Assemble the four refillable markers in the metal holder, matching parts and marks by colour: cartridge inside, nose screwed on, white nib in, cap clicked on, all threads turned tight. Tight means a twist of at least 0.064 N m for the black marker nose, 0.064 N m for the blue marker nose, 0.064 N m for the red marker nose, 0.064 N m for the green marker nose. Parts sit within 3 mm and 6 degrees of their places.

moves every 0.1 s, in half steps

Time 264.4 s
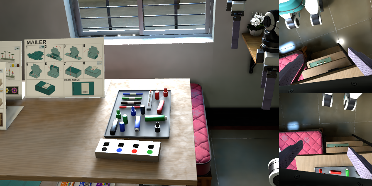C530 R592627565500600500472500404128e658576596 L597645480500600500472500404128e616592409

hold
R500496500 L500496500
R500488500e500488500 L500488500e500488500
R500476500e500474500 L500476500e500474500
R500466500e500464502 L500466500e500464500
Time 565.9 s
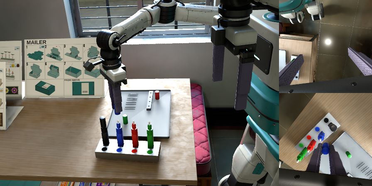C530 R469656490500600501452500588020e517584548 L548599416500600500517500401128e596547360

R501508462
R500510478
hold
R500502500
hold
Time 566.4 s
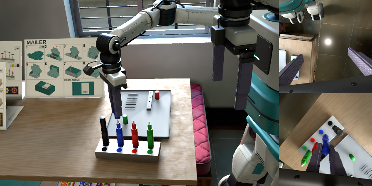C530 R469657486500600500452500588020e517585543 L548599416500600500517500401128e596547360

hold
hold
R500508500
R500516500498500498500
R500524500
R498528500
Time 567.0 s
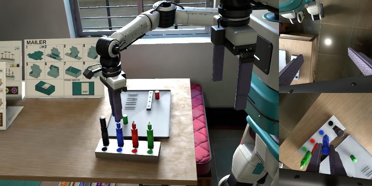C530 R469661486501600500452501588020e517587543 L548599416500600500517500401128e596547360

R500532500
R500532500
R500526500
R500522500
R500516500
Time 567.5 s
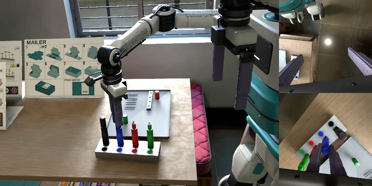C530 R469668486501600500452501588020e516590543 L548599416500600500517500401128e596547360

R500518502e500500498
R500518502
hold
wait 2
R500508500
R500500500500500500513
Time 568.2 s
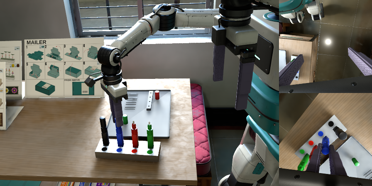C530 R469668486501600500452501588020e516589543 L548599416500600500517500401128e596547360

hold
hold
R500500500
hold
R500498500
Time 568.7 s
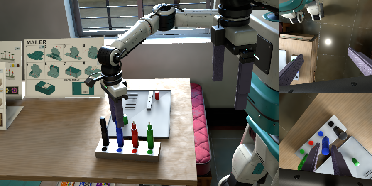C530 R469668486501600500452501588033e516589543 L548599416500600500517500401128e596547360

R500494502
R502468506
R508444516500502500500
R519448544500504500500
R533468577500506500503
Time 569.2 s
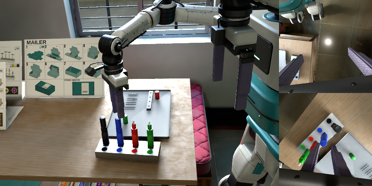C530 R471659490500600500453500588033e518584549 L548599416500600500517500401128e596547360

R539486595500508500500
R540496601500508498500
R542502601502508498500
R542506601502508498500
R542510601500508498500
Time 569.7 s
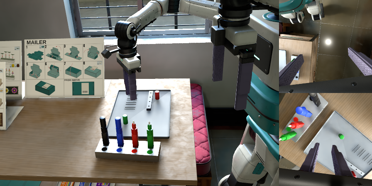C530 R482657517500600500460500592036e528583577 L548599416500600500517500401128e596547360

R542512601500508498500
R542516601502508498500
R542520599502508498500e567510569
R542524599500508498500
R541526597500508500500
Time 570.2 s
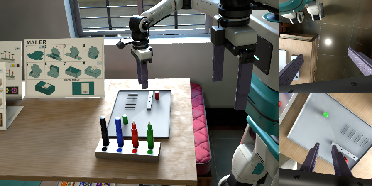C530 R494662545500600499467500595036e547587599 L548599416500600500517500401128e596547360

R541532597502508498500
R539538595502508498500
R537542587502508500500
R533546579502506500500
R527550564500504498500
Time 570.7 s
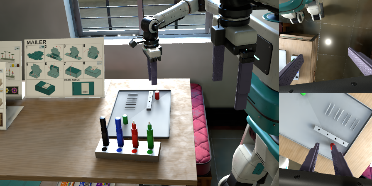C530 R504673570500600500474500597036e566594610 L548599416500600500517500401128e596547360

R521552550500504500500
R513552534
R508548520502502500500
R504528508
hold
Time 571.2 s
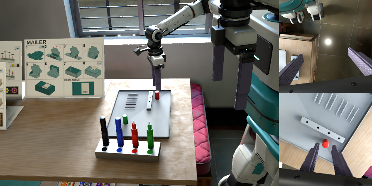C530 R508685578501600500476500597036e571597612 L548599416500600500517500401128e596547360

R500500500
hold
R500504500
R500518498
R500534498
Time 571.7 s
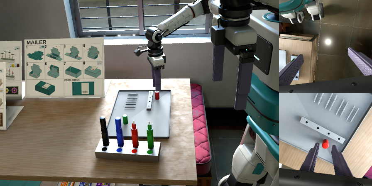C530 R507687578500600500476500597036e571597612 L548599416500600500517500401128e596547360

R500542500
R500538502
R500528500
R500518500
R500510500
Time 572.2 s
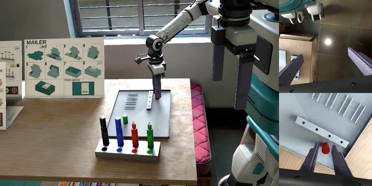C530 R507696578501600500476500597036e567598611 L548599416500600500517500401128e596547360

hold
hold
R500500500498500500464
hold
hold
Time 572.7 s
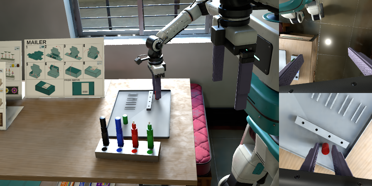C530 R507696578500600500477500597036e568598611 L548599416500600500517500401128e596547360

hold
hold
hold
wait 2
R500468496
R498436490
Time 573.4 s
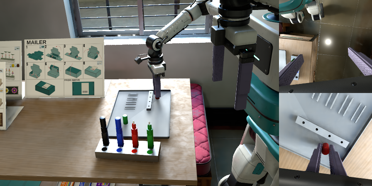C530 R507694578500600500476500597020e569597611 L548599416500600500517500401128e596547360

R492422472
R487424450
R481432432e458478485 Le498500500
R477440418
R477448412
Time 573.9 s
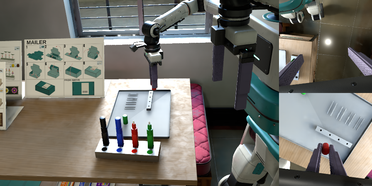C530 R503674563500600500477500597020e562593608 L548599416500600500517500401128e596547360

R477456408500500500500
R475460404
R474464402e429470449
R474468402e429470441
R474472402e433472435
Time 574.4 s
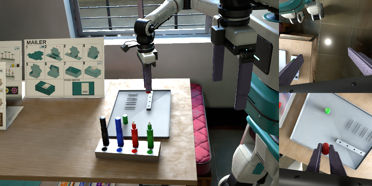C530 R497663537500600501477500597020e542586595 L548599416500600500517500401128e596547360

R476476400
R474478400
R474480400
R476482400
R474486402
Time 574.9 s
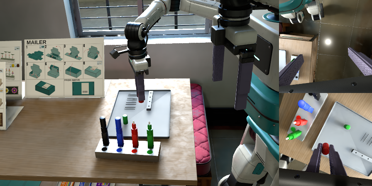C530 R490657509501600501477500597020e526581573 L548599416500600500517500401128e596547360

R475490408
R477494416
R481500426
R485506440
R487512452
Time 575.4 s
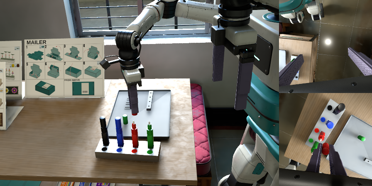C530 R485656487501600500477500597020e519581553 L548599416500600500517500401128e596547360

R492510474
R498504492
hold
hold
R500506502
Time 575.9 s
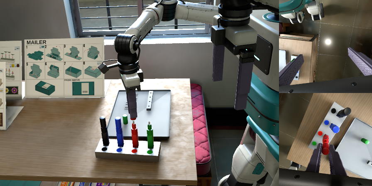C530 R484658483500600500477500597020e518582550 L548599416500600500517500401128e596547360

R500516502e500500500
R500524502
R500528500
R500532500
R500532500
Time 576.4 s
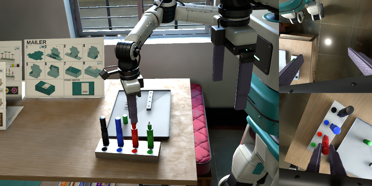C530 R484664484500600500477500597020e518584549 L548599416500600500517500401128e596547360

R498526500
R500522500
R500518500
R502516500
R500516502
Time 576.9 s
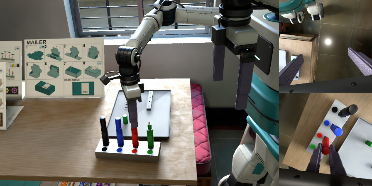C530 R484668483500600500477500597020e517587549 L548599416500600500517500401128e596547360

hold
R500516502
hold
R500514502
R500508502
R500500502500500500513
hold
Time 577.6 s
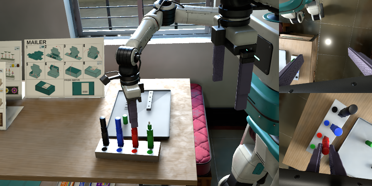C530 R484668483500600500476500597020e517586549 L548600416500600500517500401128e596547360

hold
R500498500
hold
hold
R500496500
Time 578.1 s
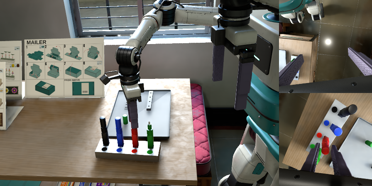C530 R484668483500600500477500597033e517586549 L548599416500600500517500401128e596547360

R500472502
R498448508500498500500
R491448534500494500500
R483464564500490498503
R479486584500488498500
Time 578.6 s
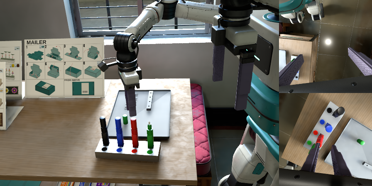C530 R482658491500600500472500596033e519582556 L548599416500600500517500401128e596547360

R477504592500486500500
R477520592502486500500
R477530590502486500500
R477540586500486500500e517514544
R479548580500488500500
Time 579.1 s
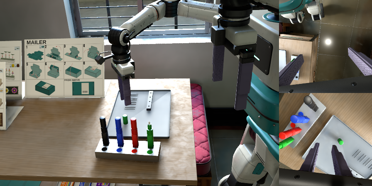C530 R475663516500600500460500591036e524585571 L548599416500600500517500401128e596547360

R483554568502490500500
R487558556502490500500
R489558542
R492556530500496502500
R496552518
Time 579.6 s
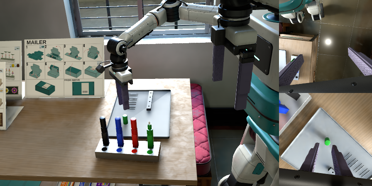C530 R471679530500600500453500588036e527593577 L548599416500600500517500401128e596547360

R498546508500498500500
R498528502
hold
hold
hold
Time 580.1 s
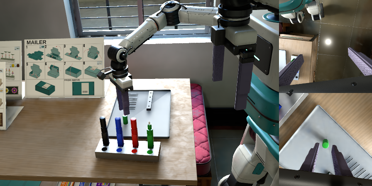C530 R471685531500600500452500588036e526596576 L548599416500600500517500401128e596547360

R500518500
R502538500
R502542500
R500536502500500502500
R500528502
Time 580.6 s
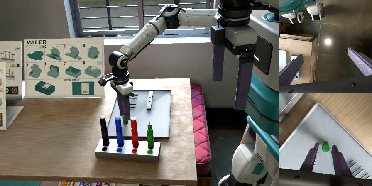C530 R471693531500600500452500588036e526600575 L548599416500600500517500401128e596547360

R500520500
R500510498
hold
R500500500
R500500500500500500464
R500500500
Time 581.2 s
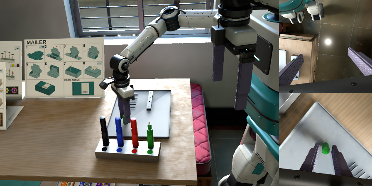C530 R471696531500600500452500588036e526601575 L548599416500600500517500401128e596547360

hold
hold
hold
hold
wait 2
R500468498
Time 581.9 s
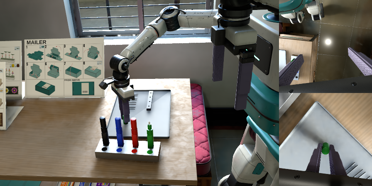C530 R471696531500600500452500588020e526601575 L548599416500600500517500401128e596547360

R502436494
R508420484
R516418470e502458502
R525418452e498458494
R533424439e494458484
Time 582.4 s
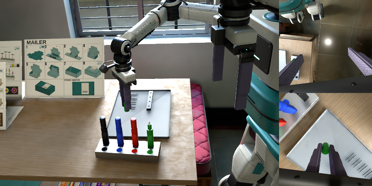C530 R476673522499600500452499588020e527591576 L548599416500600500517500401128e596547360

R537434429e490466476
R541442425e488474472
R543450419e485474462
R543456417e485474458
R543466419e483478450
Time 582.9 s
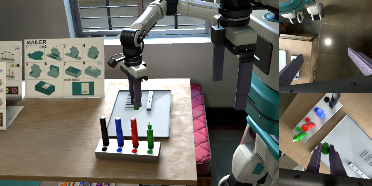C530 R487659501499600501452499588020e523582567 L548599416500600500517500401128e596547360

R541474421
R539480427
R535488435
R529502446
R523514458
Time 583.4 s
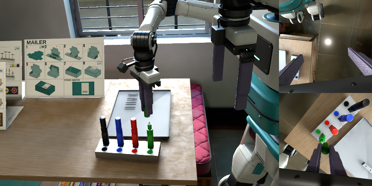C530 R497656483500600501452499588020e520579555 L548599416500600500517500401128e596547360

R512512478
hold
hold
R500500500
hold
R498504500
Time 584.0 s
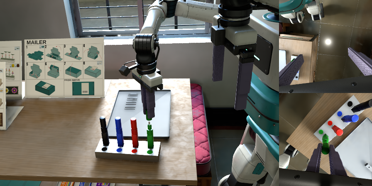C530 R498657481500600500452500588020e519580553 L548599416500600500517500401128e596547360

R498512500
R500522500
R500528498
R500532498
R500532500
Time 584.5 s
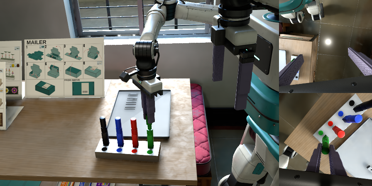C530 R498663481500600500452499588020e518583552 L548599416500600500517500401128e596547360

R500528500
R502528502
R502534502
R502538504
R504538504
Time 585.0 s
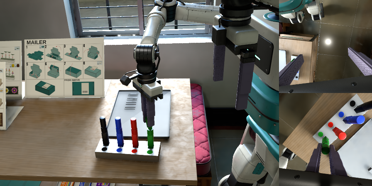C530 R498666481499600500452499588020e518585551 L548599416500600500517500401128e596547360

hold
hold
R504512504
hold
R504514504
R504518504
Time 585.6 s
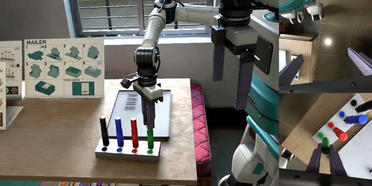C530 R497669481498600500452500588020e518586552 L548599416500600500517500401128e596547360

hold
R504518504
hold
hold
R504522504
R504526504
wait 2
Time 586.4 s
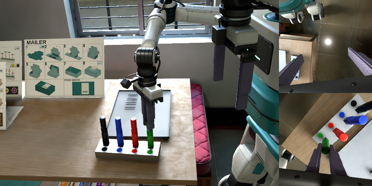C530 R497669480498600499452500588020e518586552 L548599416500600500517500401128e596547360

R506512506
R506500506502500496510
R504498504
R504496502
R502496500
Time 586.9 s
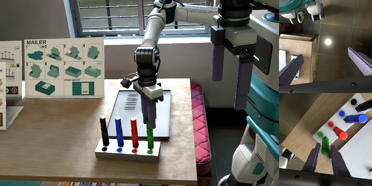C530 R498668481499600500452500588030e518586552 L548599416500600500517500401128e596547360

hold
hold
hold
hold
hold
R502508500
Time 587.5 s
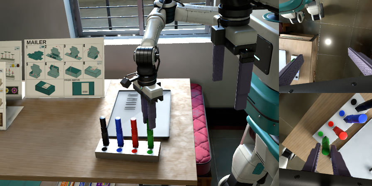C530 R498668481499600500452500588030e518585552 L548599416500600500517500401128e596547360

R502514502500500500470
R502512502
hold
hold
hold
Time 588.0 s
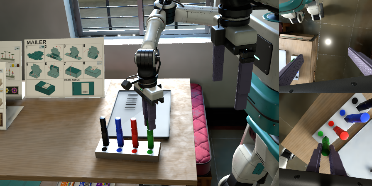C530 R498670481500600500452500588020e518586552 L548599416500600500517500401128e596547360

R498504500
R498508500
R500514500
R500518500
hold
